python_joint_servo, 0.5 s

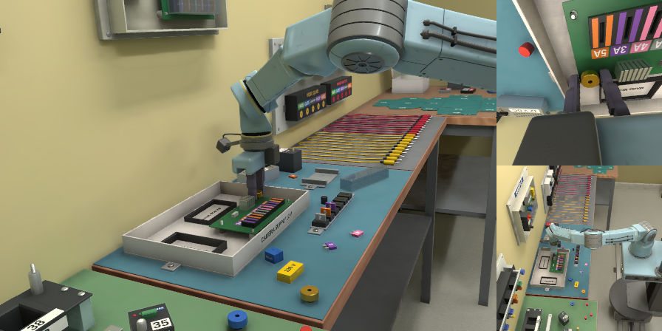R joints -37 72 -63 84 45 79 117, 656 45 33, 0 0 -100, -5 100 0, 29. Torso joints 522. Base. Camera 230 855 342, 47 -84 -27, -88 -47 -6
arm.servo_j([-0.637, 1.254, -1.103, 1.465, 0.788, 1.376, 2.036])
arm.gripper.move(0.029)
torso.move(0.522)
base.move(0.000, 0.000, 0.000)

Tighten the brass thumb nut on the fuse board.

arm.servo_j([-0.546, 1.155, -0.886, 1.408, 0.632, 1.222, 1.264])
